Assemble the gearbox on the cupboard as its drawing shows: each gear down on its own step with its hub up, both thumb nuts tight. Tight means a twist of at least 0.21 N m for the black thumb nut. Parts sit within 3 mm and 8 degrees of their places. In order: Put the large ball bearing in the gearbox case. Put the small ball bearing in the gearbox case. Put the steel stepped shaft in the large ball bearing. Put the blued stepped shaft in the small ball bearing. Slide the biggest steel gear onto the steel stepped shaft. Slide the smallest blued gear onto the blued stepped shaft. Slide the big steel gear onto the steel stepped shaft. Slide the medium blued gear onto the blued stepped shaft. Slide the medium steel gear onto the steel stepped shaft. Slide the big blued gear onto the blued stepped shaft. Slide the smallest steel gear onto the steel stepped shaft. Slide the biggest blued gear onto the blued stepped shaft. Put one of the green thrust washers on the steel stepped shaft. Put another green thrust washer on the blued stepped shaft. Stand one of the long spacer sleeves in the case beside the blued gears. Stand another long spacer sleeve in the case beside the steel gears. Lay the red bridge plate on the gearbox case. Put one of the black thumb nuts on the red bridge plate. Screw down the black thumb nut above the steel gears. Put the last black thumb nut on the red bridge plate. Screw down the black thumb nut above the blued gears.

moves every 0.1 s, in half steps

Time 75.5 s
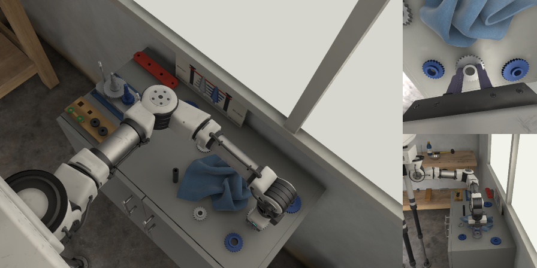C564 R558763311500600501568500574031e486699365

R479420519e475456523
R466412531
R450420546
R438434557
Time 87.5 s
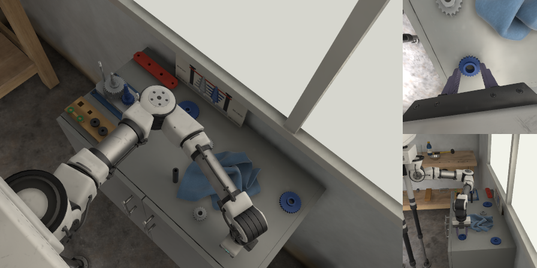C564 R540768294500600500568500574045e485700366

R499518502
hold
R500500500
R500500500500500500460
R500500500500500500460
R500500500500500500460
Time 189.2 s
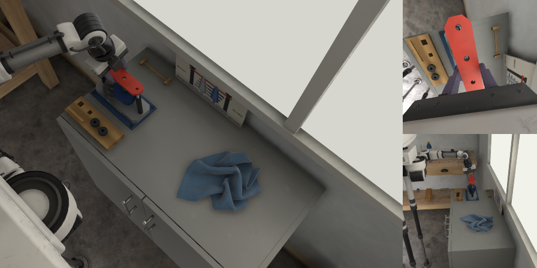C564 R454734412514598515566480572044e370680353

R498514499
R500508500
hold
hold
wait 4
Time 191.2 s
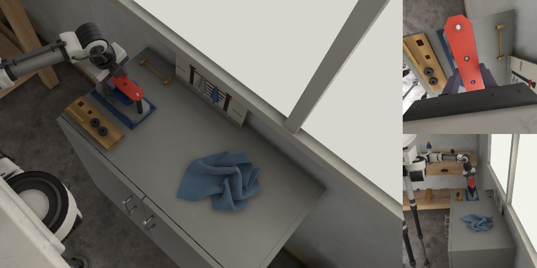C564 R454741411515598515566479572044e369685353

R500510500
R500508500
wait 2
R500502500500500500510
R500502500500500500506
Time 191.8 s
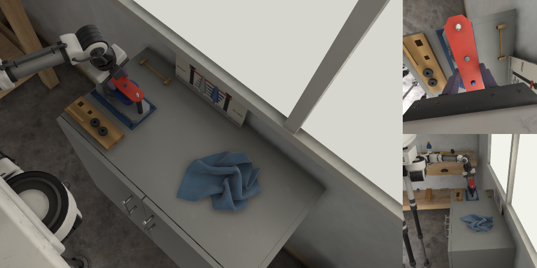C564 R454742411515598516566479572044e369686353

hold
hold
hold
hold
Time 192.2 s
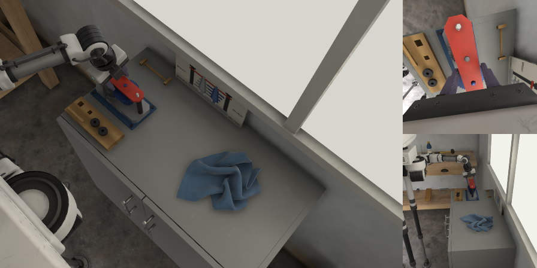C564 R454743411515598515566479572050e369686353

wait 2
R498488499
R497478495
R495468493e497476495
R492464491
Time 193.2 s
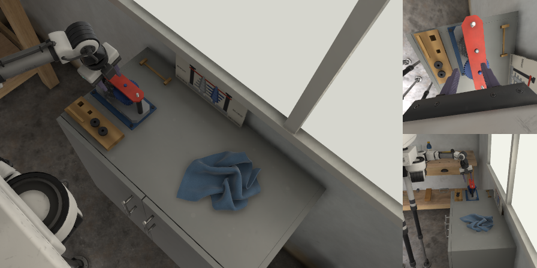C564 R448735404512598513562482576050e365682348

R449538433481476513500e475494468
R446548430482476511500e476498464
R451558437485478511496
R464558450489484509500
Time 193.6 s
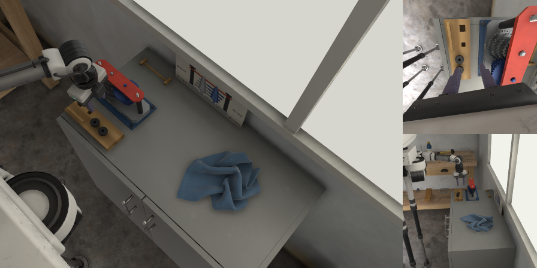C564 R437745391502600503549496587043e359681340

R476558466493492505500
R486556483
R492544493
R498528499
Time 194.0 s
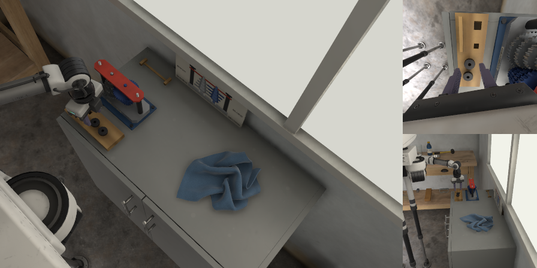C564 R434756386500600500546500589043e357687338

R500514500
hold
hold
hold
hold
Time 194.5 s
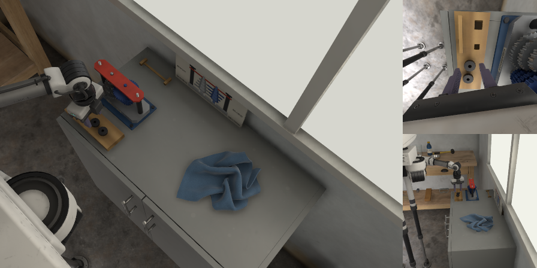C564 R434758386500600500546500589043e358688338

R500512500e502500501
R501526498e503508503
R501534498e503514503
R500534500e503516503
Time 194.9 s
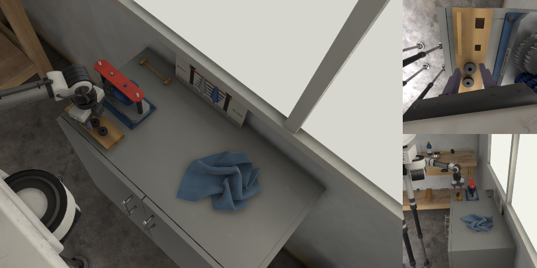C564 R434763386500600500546500589043e358689338

R500520500
R502506501
hold
R500500500500500500460
R500500500500500500460
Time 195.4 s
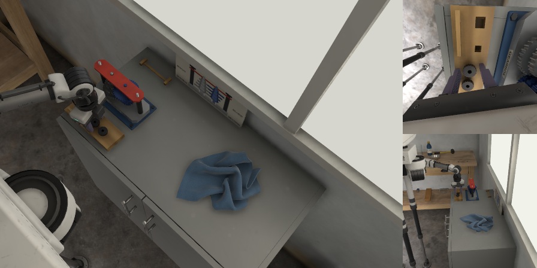C564 R434765386500600500546500589043e358691338

R500500500500500500460
hold
R500500500500500500468
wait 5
R500488500
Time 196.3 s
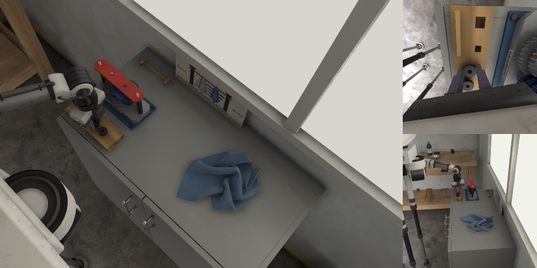C564 R434765386500600500546500589028e358691338

R500476503
R501456514
R502444525500496500500
R502448531500484500500
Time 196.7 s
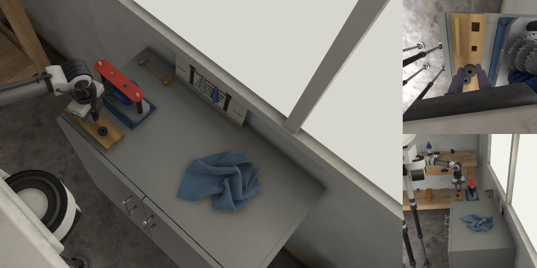C564 R434757388500600500545500589028e359687339

R504462530500468500500
R503474524500460500500
R503480518500460500500
R501484517500462500500
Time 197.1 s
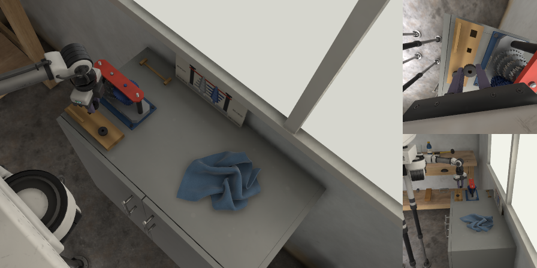C564 R435750394500600500521500598028e360685342

R501484517500460500500
R502482520500460500500
R502480523500460500500e508482512
R502478525500462500500e510478513
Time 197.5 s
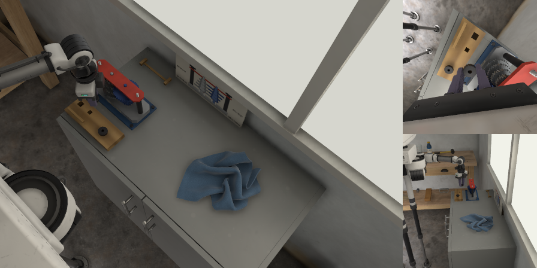C564 R435747397499600500496500600028e362683345

R502476528500462500500e511482515
R502476528500460500500e513490516
R504474530501460498500e512486513
R502476528501462498500e511482512
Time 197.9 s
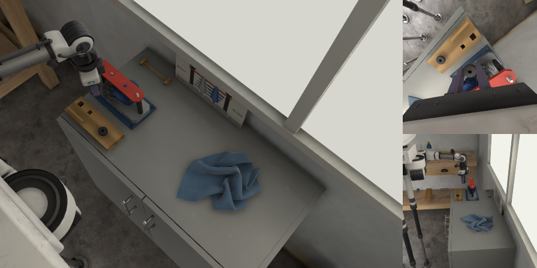C564 R436742403499600500468500595028e365680348

R502476528500462500500
R502472531500460500500
R504476530500460500500
R502476528500460500500
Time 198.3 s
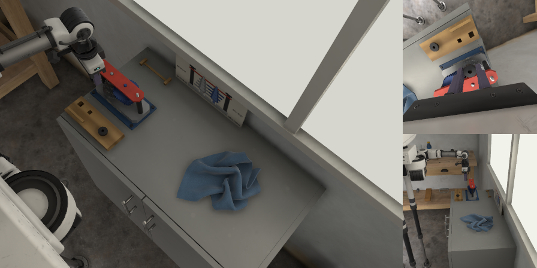C564 R437737410500600500439500579028e368677351

R502478525500462500500
R502480525500462500500e511482509
R502484523500460500500
R502486520500460500500
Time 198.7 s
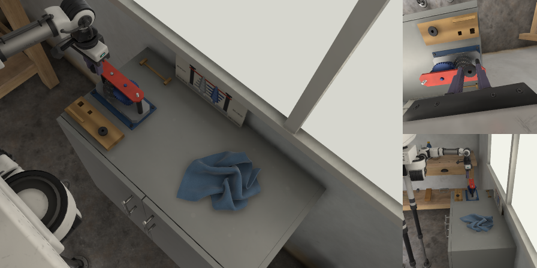C564 R437733415500600499419500559028e371674354

R501488517501462498500
R503488515501462498500
R501490514500462500500
R501490517500466500500e512488510
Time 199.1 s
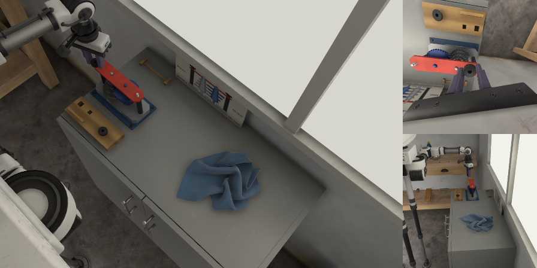C564 R438730419500600500406500534028e372673355

R502492523500474500500e514488512
R502500528500484500500
R504510530
R502516520
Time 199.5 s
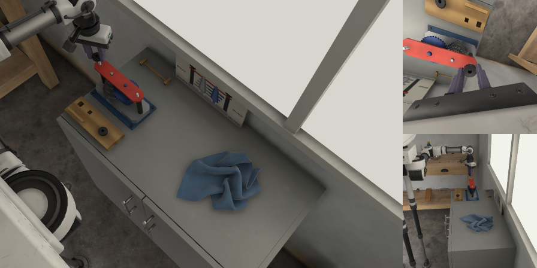C564 R438730423500600500402500521028e375673358

R501518508
R500514500
R500508500
R500504500
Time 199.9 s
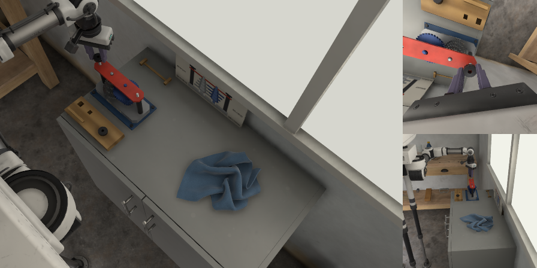C564 R438733425500600500402500522028e376674359

hold
hold
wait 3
R497502500
R497504500
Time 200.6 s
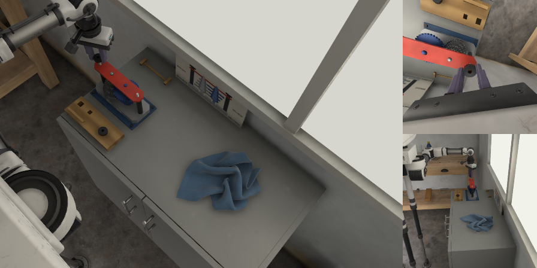C564 R438734425500600500402500522028e376675359

R499508502
R500510500
R500510500
R500510500
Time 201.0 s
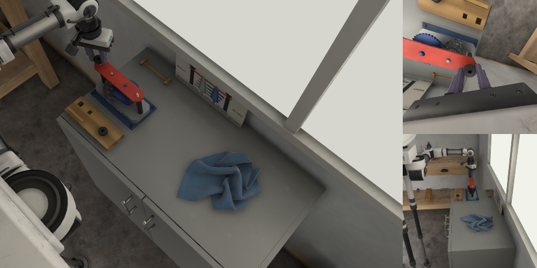C564 R438736425500600500402500522028e376676359

R500510500
R500510500
R500510500
R500508500
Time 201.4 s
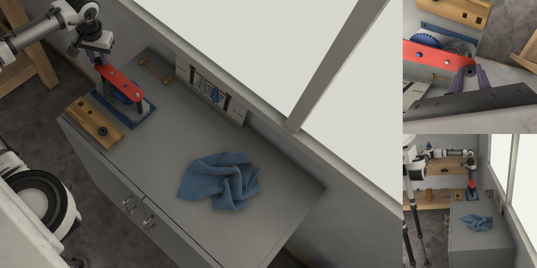C564 R438737425500600500402500522028e376677359

hold
hold
R498502499500544500500e500498500
R498502499500586500500
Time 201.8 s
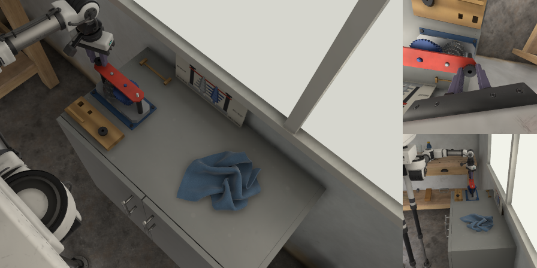C564 R438738425500600500409500541028e376677359

R498502499500606500500e498504499
R498502499500608500500
R498502499500608500500e498504499
R498502499500608500500
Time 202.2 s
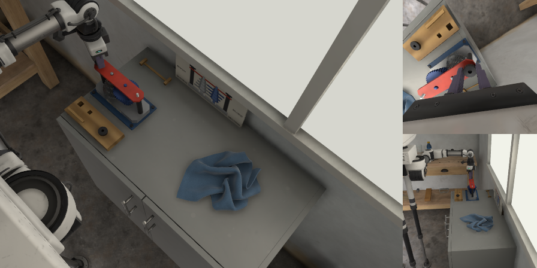C564 R438738425501600500463500593028e375678359

R498502499499608502500
R498502499499610502500e500504500
R498502499500610500500
R498502499500608500500e497502497
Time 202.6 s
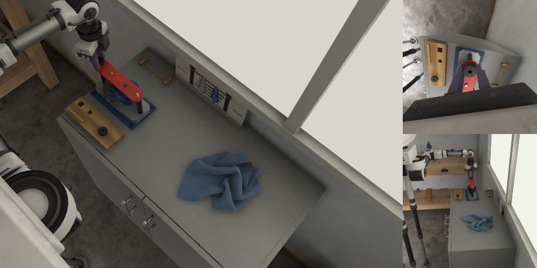C564 R438738425500600499540500592028e376680359

R498502499500608500500
R500502497500608500500
R500502497500608500500e498504499
R500502497500608500500
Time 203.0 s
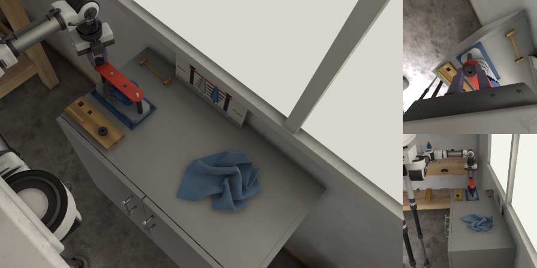C564 R438738425500600500593500538028e376681359

R498502499500608500500e498502499
R498502499500608500500
R498502499500608500500e498504499
R498502499500602500510
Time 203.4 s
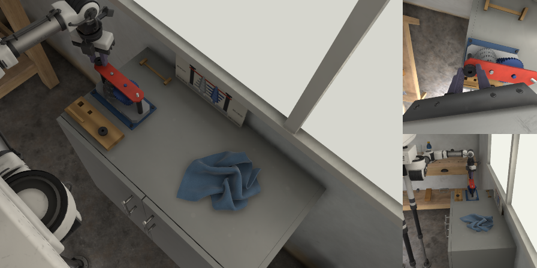C564 R438738425500600500596500471028e376681359

R497502497500566500509
R497502497500526500500
hold
hold
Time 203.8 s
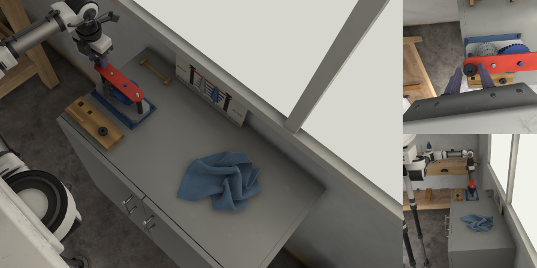C564 R438738425500600500583500444038e375682359

hold
hold
hold
R502500501500454500500e503492503
R502500501500408500500
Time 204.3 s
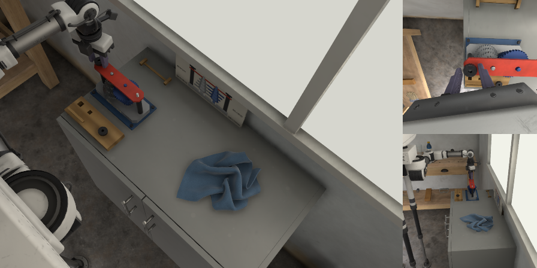C564 R438738425500600500593500463037e375682359

R500500500500388500500e502494501
R498500499500388500500
R500500500500386500500e502494501
R501500498498386499500
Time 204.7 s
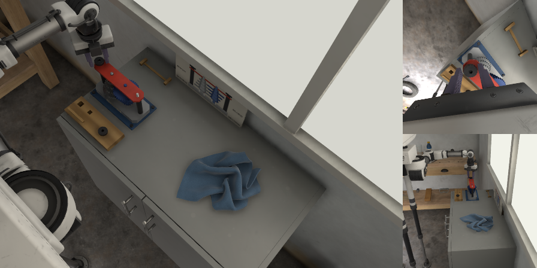C564 R438738425500600500590500543037e375681359

R500500500498386499500e502494501
R500500500500386500500
R500500500499386502500e503492503
R500500500500386500500
